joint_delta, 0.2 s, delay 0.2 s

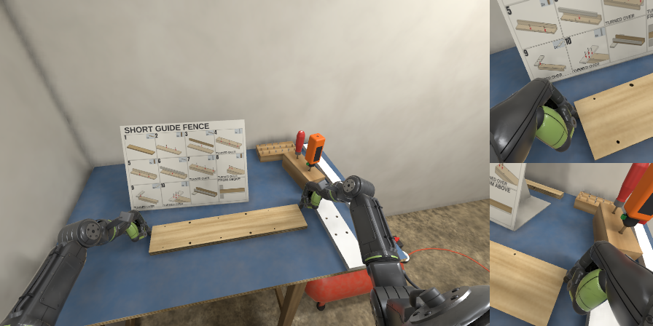R joints 10 27 27 80 49 -69 -8, 484 -463 824, 12 39 -91, 96 -28 1, 0, tips 21 44 80, 18 45 124, 6 44 74, -10 40 66, -22 38 60. L joints 44 10 -38 54 52 -49 8, 620 39 816, -11 -41 -91, -96 27 0, 0, tips 21 -44 80, 17 -47 124, 6 -44 75, -10 -40 67, -22 -38 60. Torso joints 469. Base. Camera 98 -40 1450, 69 -35 -63, -45 -89 0

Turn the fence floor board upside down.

R499520512509521472505500t500501500i500503500m500500500r500499500l500500500 L506519508526515472501500t500500500i499496501m500500501r500500500l499500500 B500500500
